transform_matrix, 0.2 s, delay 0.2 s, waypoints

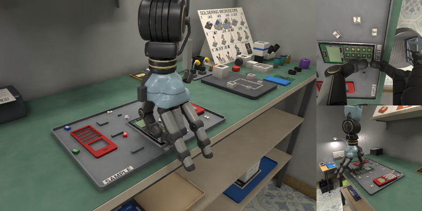R 380 -324 20, 0 0 -100, -93 36 0, 3, tips 0 -15 158, 30 117 162, 0 11 161, -30 118 163. Camera 170 102 345, 41 -80 -44, -89 -46 0
matrix: -0.364 -0.931 0.000 0.380 -0.931 0.364 -0.002 -0.324 0.002 0.000 -1.000 0.020; gripper: 0.003; thumb: 0.000 -0.015 0.158; index: 0.030 0.117 0.162; middle: 0.000 0.011 0.161; ring: -0.030 0.118 0.163

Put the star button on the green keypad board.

matrix: -0.360 -0.933 0.000 0.381 -0.933 0.360 0.000 -0.324 0.000 0.000 -1.000 0.020; gripper: 0.007; thumb: 0.000 -0.017 0.159; middle: 0.000 0.014 0.161; ring: -0.030 0.119 0.162
